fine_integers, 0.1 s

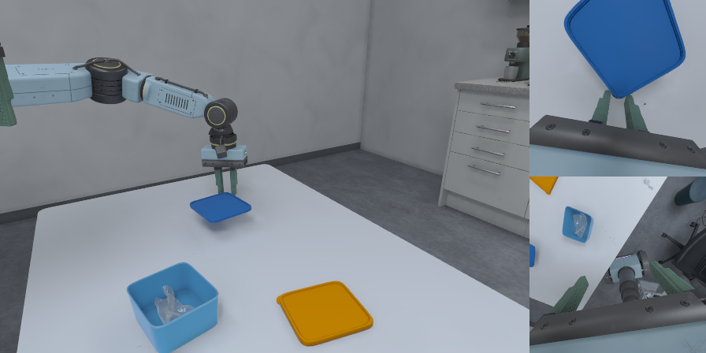R 421 -1 358, 0 0 -100, 0 -100 0, 110. L 472 558 60, 1 -1 -100, -100 -9 -1, 25. Camera 815 -232 425, -27 89 -36, 96 28 -3
42128,-85,35769,-31407,1,-2,11000,47240,55754,5957,23225,-21151,308,2529

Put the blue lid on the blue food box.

42173,-39,35743,-31410,3,-1,11000,47812,51675,8656,23207,-20946,445,1912
